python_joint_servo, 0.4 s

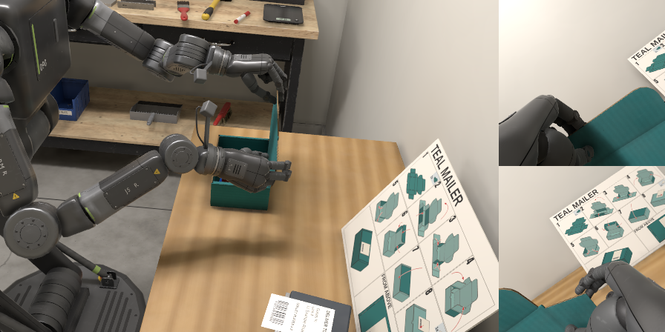R joints 24 25 -23 105 12 -45 97, 593 -133 1006, 55 75 -37, 80 -59 0, 42, tips 15 19 124, 24 75 125, 6 75 125, -10 40 67, -22 39 60. L joints 53 14 -54 105 -13 -80 57, 589 29 1083, 64 2 -77, -77 -1 -64, 2, tips 15 -36 124, 23 -53 124, 6 -52 124, -10 -40 63, -21 -39 57. Torso joints 341. Base. Camera 536 -1087 1637, 0 83 -56, 100 5 8
right.servo_j([0.415, 0.432, -0.408, 1.840, 0.216, -0.780, 1.696])
right.gripper.move(0.042)
right.move_thumb(0.015, 0.019, 0.124)
right.move_index(0.024, 0.075, 0.125)
right.move_middle(0.006, 0.075, 0.125)
right.move_ring(-0.010, 0.040, 0.067)
right.move_little(-0.022, 0.039, 0.060)
left.servo_j([0.918, 0.252, -0.951, 1.833, -0.231, -1.401, 1.003])
left.gripper.move(0.002)
left.move_thumb(0.015, -0.036, 0.124)
left.move_index(0.023, -0.053, 0.124)
left.move_middle(0.006, -0.052, 0.124)
left.move_ring(-0.010, -0.040, 0.063)
left.move_little(-0.021, -0.039, 0.057)
torso.move(0.341)
base.move(0.000, 0.000, 0.000)

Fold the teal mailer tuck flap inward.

right.move_thumb(0.015, 0.018, 0.124)
right.move_middle(0.006, 0.076, 0.125)
right.move_little(-0.021, 0.039, 0.059)
left.servo_j([0.918, 0.253, -0.953, 1.832, -0.237, -1.396, 1.005])
left.gripper.move(0.000)
left.move_thumb(0.017, -0.057, 0.116)
left.move_index(0.022, -0.046, 0.122)
left.move_middle(0.005, -0.046, 0.120)
left.move_ring(-0.010, -0.040, 0.058)
left.move_little(-0.021, -0.039, 0.053)
